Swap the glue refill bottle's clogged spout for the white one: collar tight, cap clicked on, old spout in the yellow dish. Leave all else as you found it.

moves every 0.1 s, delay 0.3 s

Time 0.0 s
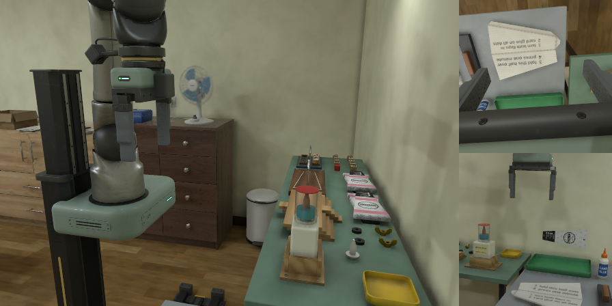C514 R466530383500600500526500596110e429451463

hold
R506501505
R515504513
R526507522
R535510529
R539511533
R540511534
R540510533
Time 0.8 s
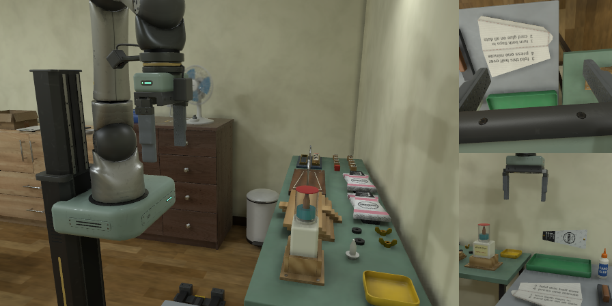C514 R476533392500600500526500596110e430450466

R540511533
R540511534
R540510534
R540510533
R540511533
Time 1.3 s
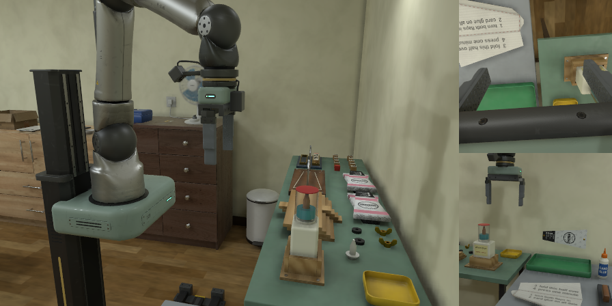C514 R499539411500600500526500596110e434451466

R540511534
R540510533
R540511533
R540511533
R533509528
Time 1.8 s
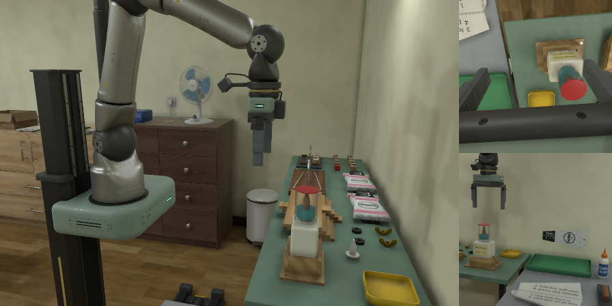C514 R522545429500600500526500596110e445453464

R524506520
R513504511
R505502504
hold
hold
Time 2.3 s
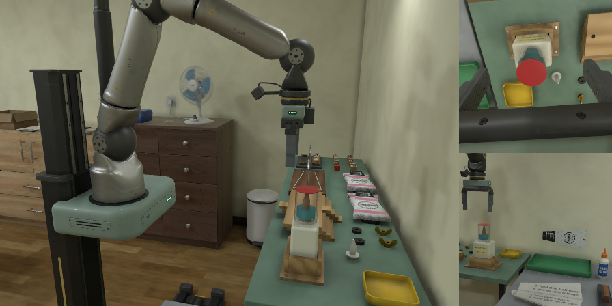C514 R538549442500600500526500597110e456457463

R507509494500500500468
R514520489
R517531486
R515538488
R510543492
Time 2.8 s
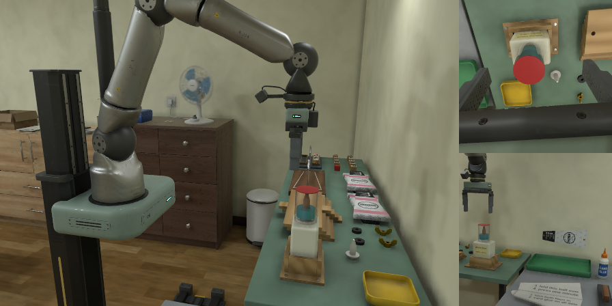C514 R541554439500600500526500596079e460460460

R504543497
R500532500
R499520500
R500509500
hold
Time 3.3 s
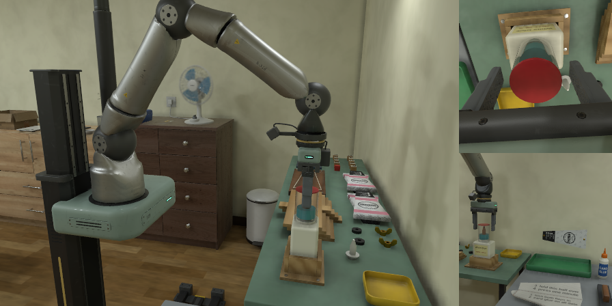C514 R545575436500600500526500596078e471468455

hold
hold
R500500500500500500471
hold
hold
R499500500500500500494
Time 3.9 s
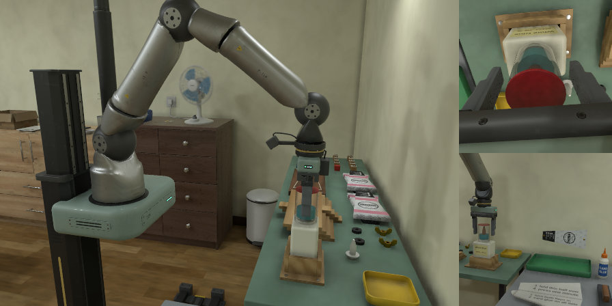C514 R545577436500600500526500596067e472468454

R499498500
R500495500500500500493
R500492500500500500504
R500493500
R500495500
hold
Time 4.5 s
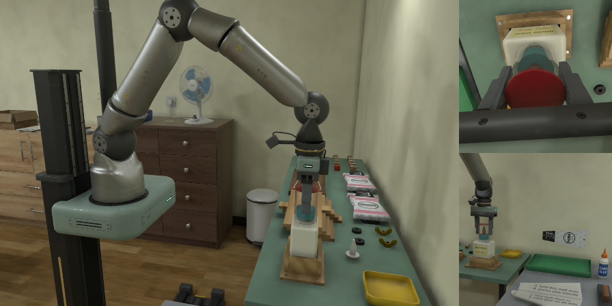C514 R545576436500600500526500596053e472468455

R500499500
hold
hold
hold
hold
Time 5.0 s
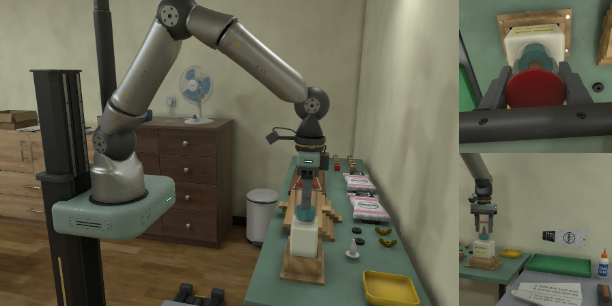C514 R545574436500600500526500596054e471467455

R500487500e494497498
R500474500
R500464500
R500461500500501500500
R499464495500509500500
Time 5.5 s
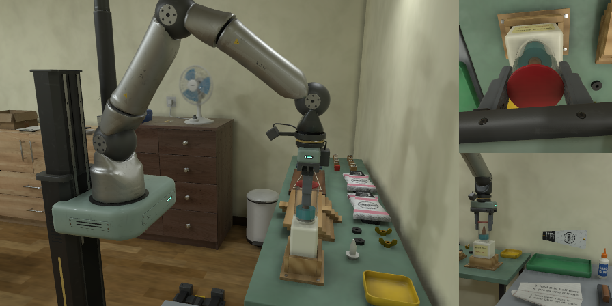C514 R545568436500600500526500596053e468466455

R498473490500520500500
R497490483500534500500
R496505478500545500500
R496513475501550500500
R496514474500551500500
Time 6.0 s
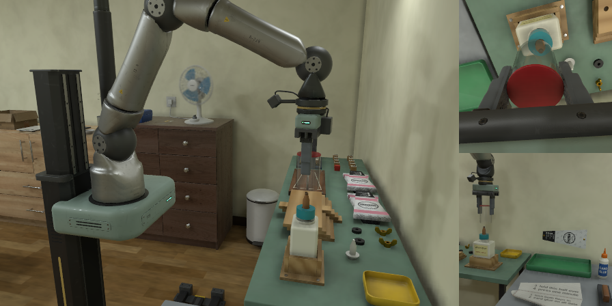C514 R544553430500600500562500578053e464462458

R495515474500552500500
R495515474500552500500
R495515475500552500500
R496517476499550500500
R497525479499541500500
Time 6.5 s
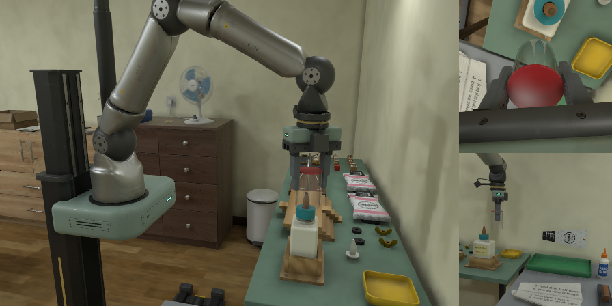C514 R541561416500600501600500490053e469465456

R497536484500531500500
R498546491500518500500
R500551497500507500500
R500554500
R500552500e517521487
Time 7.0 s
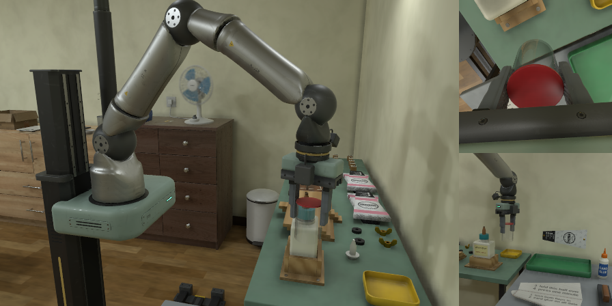C514 R540577407500600500578500437053e477472454

R499544500e514519488
R499536500e512516491
R500524501
R500515500
R500509500
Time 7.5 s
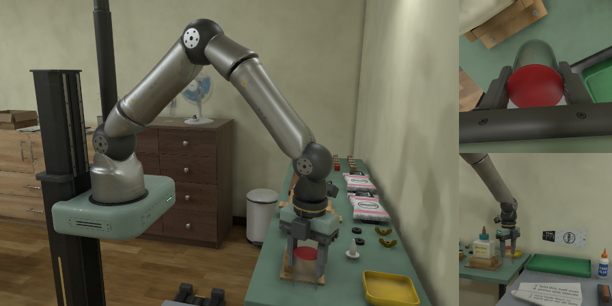C514 R539603407500600500577501436053e487483447

hold
hold
hold
R500502500
R500499500500500500526
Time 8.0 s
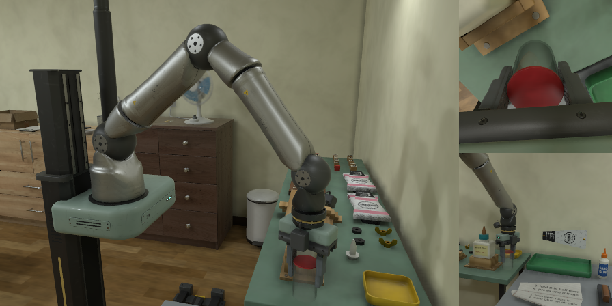C514 R539606407500600500577500436052e488485447

R500498500
hold
hold
R500497500
R500487500
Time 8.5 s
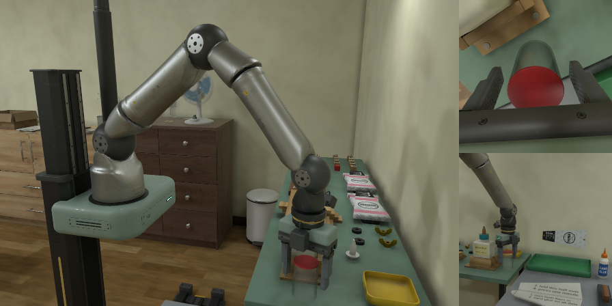C514 R539606407500600500577500436078e487484447

R500475500
R500465500
R500460500
R500458500
R500457500
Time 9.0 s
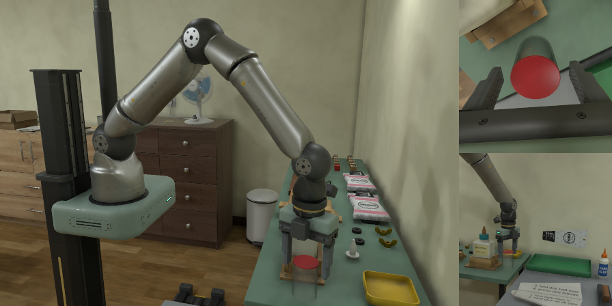C514 R539596407500600500577500436078e484479449

R500457500500501500500
R500459502500503500489
R502465511500514501500
R504473522500527501500
R506483531500539500500
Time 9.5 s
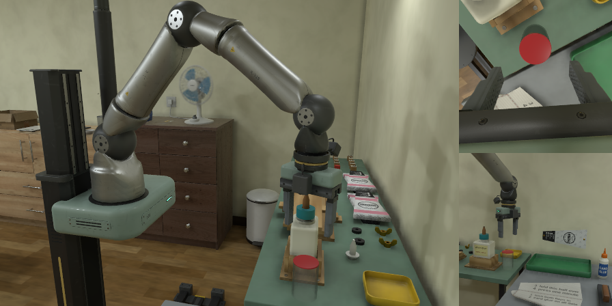C514 R539572408501600500575499434070e475470455

R506492537500548500500
R507497539500551500500e499496525
R507499538500549500500
R506506532500541500500
R505517525500531500500e510505520
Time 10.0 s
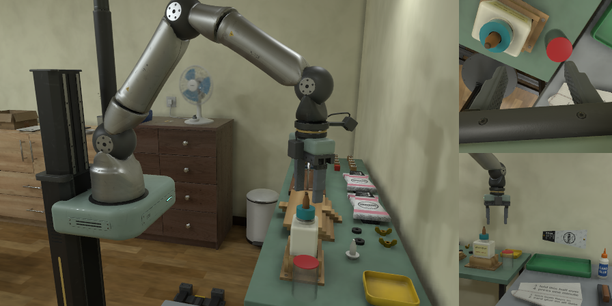C514 R543563425500600500509500400067e473466468

R502532513500518500500e519512520
R501540504500507500500e523517514
R500533500e517514505
R499520499
R499509500
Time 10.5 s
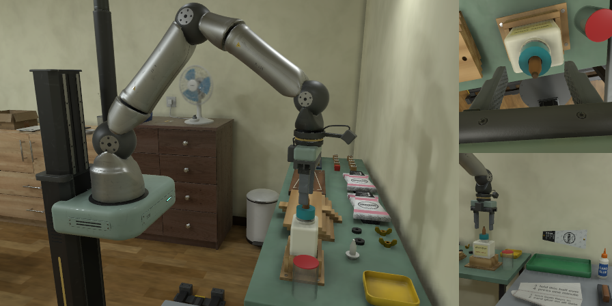C514 R545576436500600500461500408067e481470479

hold
hold
hold
R501500500500500500460
R500500500500500500460
R500500500500500500460
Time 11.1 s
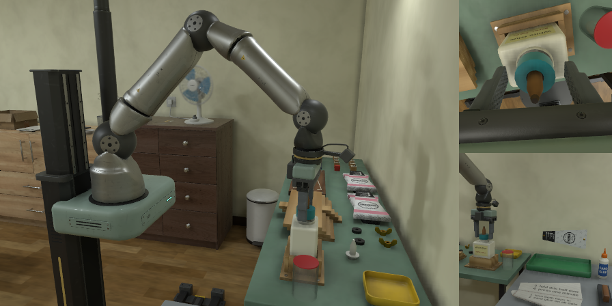C514 R545581436500600500461500408067e483472479

R500500500500500500490
R500500500500493500490
R500500500500480500490
R499500500500466500500
R499500500500455500500
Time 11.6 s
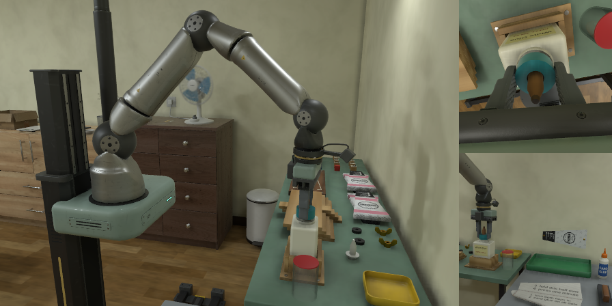C514 R545581436500600500462500408043e483472479

R499500500500449500500
R499500500500447500500
R499500500500448500500
R499500500500448501500
R499500500500448501500
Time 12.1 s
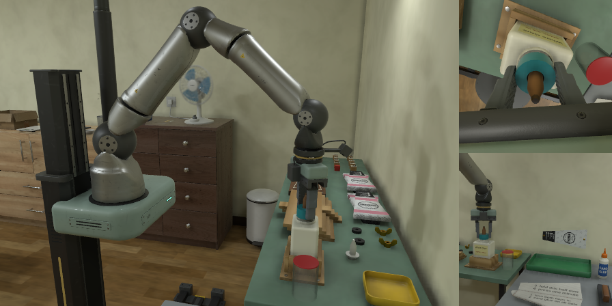C514 R545581436500600500536500407043e480470472

R499500500500448501500
R499500500500448500500
R499500500500448500500
R499500500500448501500
R500500500500448501500
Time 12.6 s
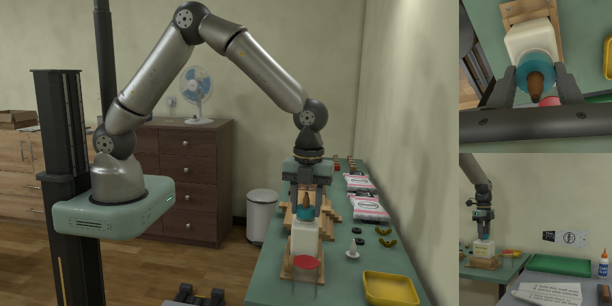C514 R545581436500600500598500480043e477469464

R500500501500448501500
R499500501500448500500
R499500500500448500500e494501483
R499500500500448501500
R499500500500448501500
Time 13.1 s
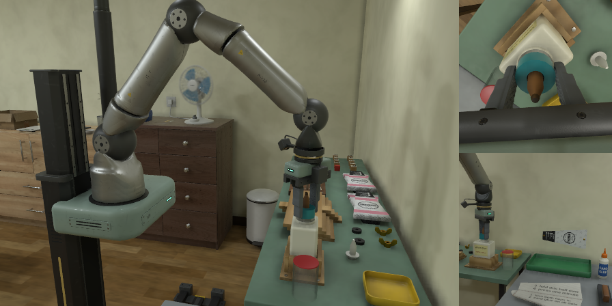C514 R545581436500600500569500572043e474469457

R499500500500448500500
R499500500500448500500
R499500500500448501500
R500500500500448501500
R500500500500448500500
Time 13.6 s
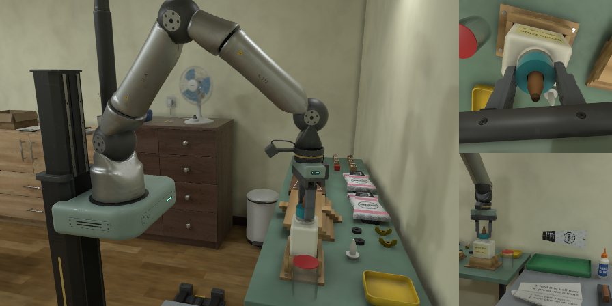C514 R545580436501600500476500597043e471470448

R499500500500448500500
R499500500500448500500
R500500500500448500500e495507481
R500500500500448500500
R500500500500448500500
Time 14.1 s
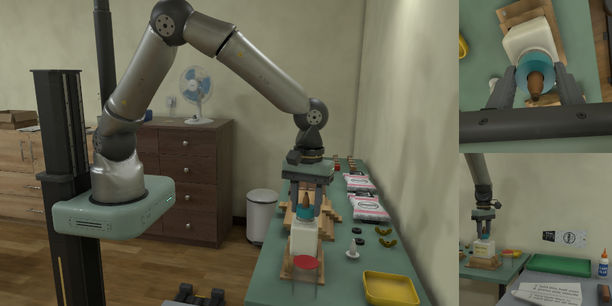C514 R545580436500600500405500532043e469472440

R500500500500449500500
R500500500500448500500
R500500500500448500500
R500500500500455500500
R500500500500468500500
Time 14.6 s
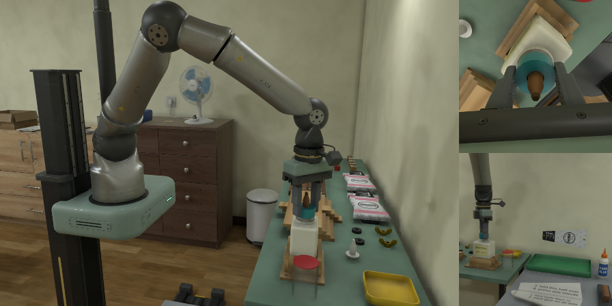C514 R545580436500600500422500437043e466477430

R500500500500482500500
R500500500500492500500
hold
hold
R500500500500501500515
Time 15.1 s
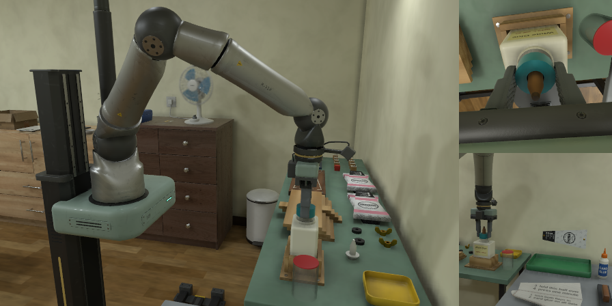C514 R545580436500600500473500404043e465480425

hold
hold
hold
R500500500500502500500
R500500500500513500500
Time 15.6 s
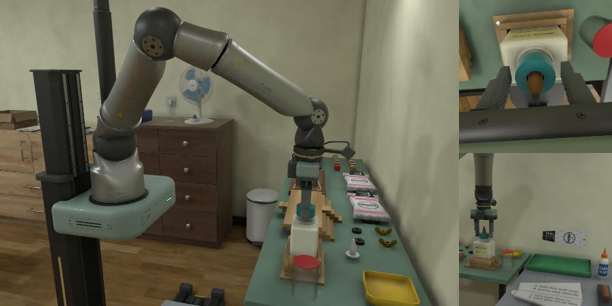C514 R545580436500600500474500404058e465480425

R500500501500527500500
R500500501500539500500
R500500500500548500500e502492513
R500500500500551500500
R500499500500551500500
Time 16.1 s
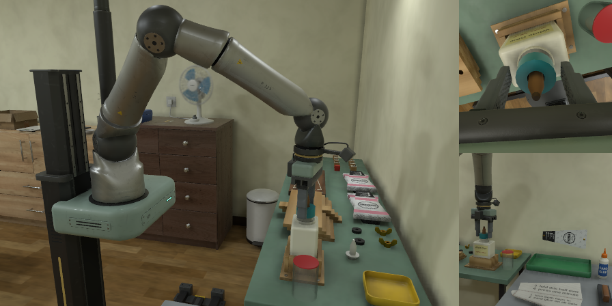C514 R545580436500600500440500420058e466477429

R500499500500552500500
R500500499500552500500
R500500500500552500500
R500500500500552500500
R500500500500552500500
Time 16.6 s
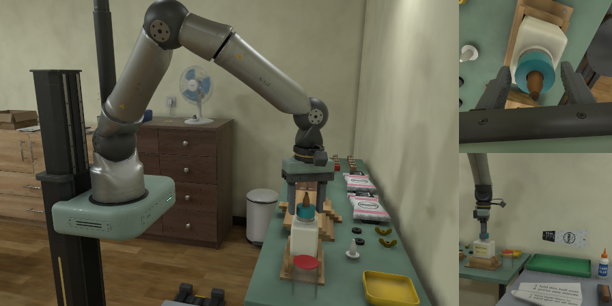C514 R545580436500600500400500507058e468473438

R500500500500552500500
R499500500500552501500
R500500500500551501500
R500500500500551500500
R500500500500552500500
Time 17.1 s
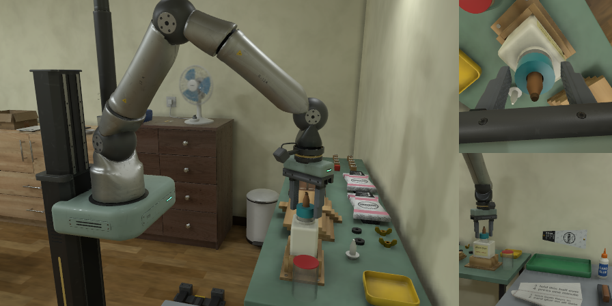C514 R545580436500600500453500588058e471470447

R500500500500552500500
R500500500500552500500
R500500500500552500500e503499511
R500500500500552500500
R500500500500551500500
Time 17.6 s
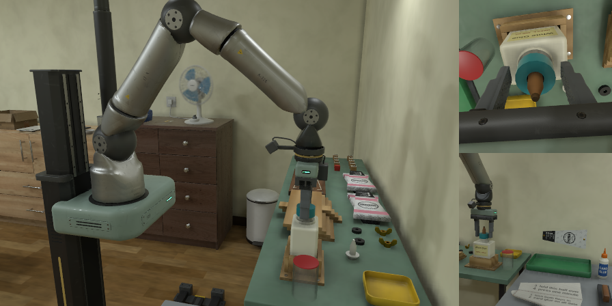C514 R545580436500600500549500587058e474469456

R500500500500551500500
R500500500500552500500
R500500500500552500500
R500500500500552501500
R500500500500552501500
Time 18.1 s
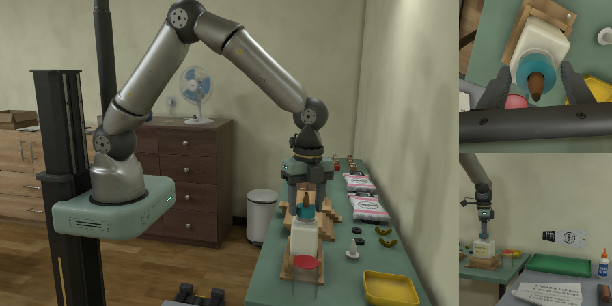C514 R545580436500600500600500496058e476469463

R500500500500552500500
R500500500500552500500
R500501500500551500500
R500501500499552500500
R499500500499552500500
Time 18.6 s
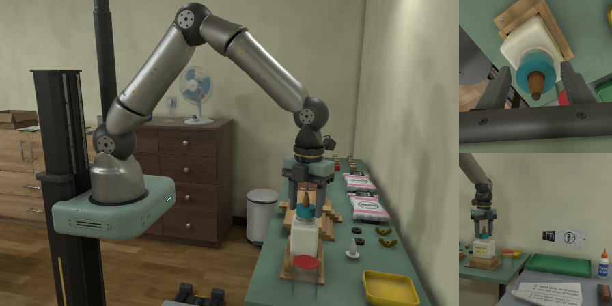C514 R545580436500600501558501419058e479470471

R500500500500550500500e504502511
R500500500500538500500
R500500500500525500500
R500500500500513500500e503503508
hold
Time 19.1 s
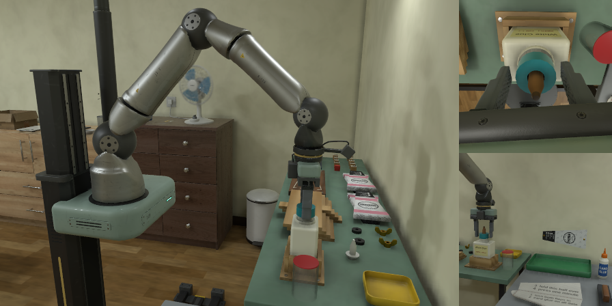C514 R545580436500600500471500404058e482471478

hold
hold
R500500500500499500460
R500500500500500500460
R500500500500500500460
R500500500500500500490
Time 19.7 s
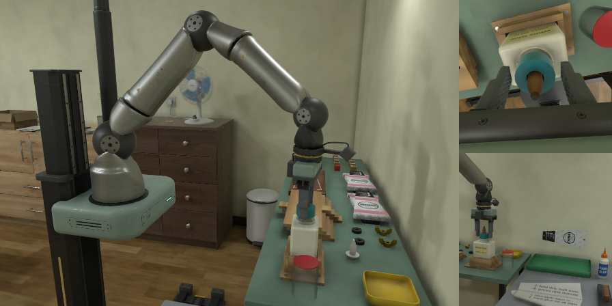C514 R545580436500600500460500408058e483472480

R500500500500498500490
R500500500500487500490
R500499500500473500500
R500499500500460500500
R500499500500452500500
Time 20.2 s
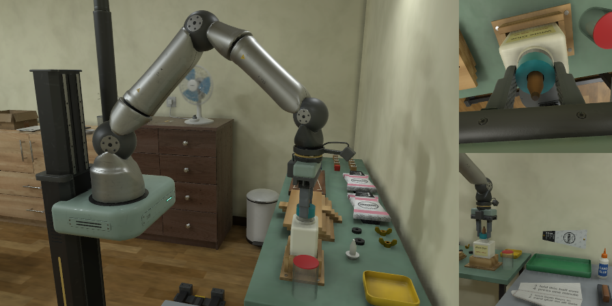C514 R545580436500600500469500405042e483472479

R500499500500449500500
R500499500500448500500
R500499501500448500500
R500499501500448500500
R499499500500448500500
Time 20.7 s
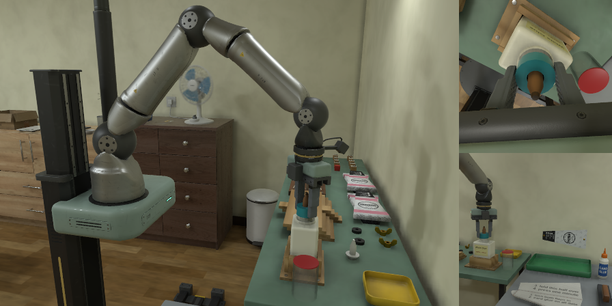C514 R545580436500600500562500422042e480470472

R499500500500448500500
R499500501500448500500
R500499501500448501500
R499500501500448501500
R499500500500448500500
